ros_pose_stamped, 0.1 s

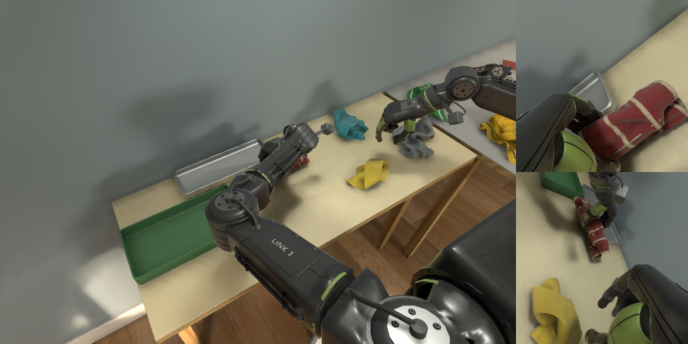R 450 -256 920, 7 0 -100, 66 75 5, 17, tips 15 24 124, 15 69 125, 7 43 74, -10 40 66, -21 39 59. L 595 18 827, 0 1 -100, -100 -3 0, 38, tips 15 -21 124, 21 -75 125, 4 -74 125, -12 -75 121, -27 -71 109. Base. Camera 53 390 1515, 59 -32 -74, -50 -87 -2
right_pose: {position: {x: 0.4499, y: -0.2563, z: 0.9202}, orientation: {x: 0.356, y: 0.934, z: 0.012, w: 0.035}}
right_gripper: {position: 0.0170}
right_thumb: {thumb_x: 0.0150, thumb_y: 0.0241, thumb_z: 0.1245}
right_index: {index_x: 0.0149, index_y: 0.0692, index_z: 0.1252}
right_middle: {middle_x: 0.0065, middle_y: 0.0431, middle_z: 0.0741}
right_ring: {ring_x: -0.0098, ring_y: 0.0403, ring_z: 0.0662}
right_little: {little_x: -0.0213, little_y: 0.0386, little_z: 0.0594}
left_pose: {position: {x: 0.5945, y: 0.0181, z: 0.8274}, orientation: {x: -0.716, y: 0.698, z: 0.002, w: 0.002}}
left_gripper: {position: 0.0380}
left_thumb: {thumb_x: 0.0155, thumb_y: -0.0215, thumb_z: 0.1241}
left_index: {index_x: 0.0214, index_y: -0.0746, index_z: 0.1251}
left_middle: {middle_x: 0.0039, middle_y: -0.0743, middle_z: 0.1252}
left_ring: {ring_x: -0.0122, ring_y: -0.0747, ring_z: 0.1211}
left_little: {little_x: -0.0274, little_y: -0.0714, little_z: 0.1094}
base: {forward: 0.0000, left: 0.0000, turn_left: 0.000}

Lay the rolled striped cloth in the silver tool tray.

right_gripper: {position: 0.0171}
right_thumb: {thumb_x: 0.0152, thumb_y: 0.0251, thumb_z: 0.1242}
right_index: {index_x: 0.0155, index_y: 0.0692, index_z: 0.1252}
right_middle: {middle_x: 0.0064, middle_y: 0.0431, middle_z: 0.0741}
right_ring: {ring_x: -0.0099, ring_y: 0.0397, ring_z: 0.0660}
right_little: {little_x: -0.0206, little_y: 0.0388, little_z: 0.0589}
left_pose: {position: {x: 0.5950, y: 0.0194, z: 0.8342}, orientation: {x: -0.713, y: 0.701, z: 0.003, w: 0.002}}
left_gripper: {position: 0.0230}
left_thumb: {thumb_x: 0.0168, thumb_y: -0.0376, thumb_z: 0.1201}
left_index: {index_x: 0.0209, index_y: -0.0648, index_z: 0.1234}
left_middle: {middle_x: 0.0041, middle_y: -0.0691, middle_z: 0.1241}
left_ring: {ring_x: -0.0122, ring_y: -0.0738, ring_z: 0.1217}
left_little: {little_x: -0.0274, little_y: -0.0704, little_z: 0.1094}
base: {forward: 0.0000, left: 0.0001, turn_left: 0.000}
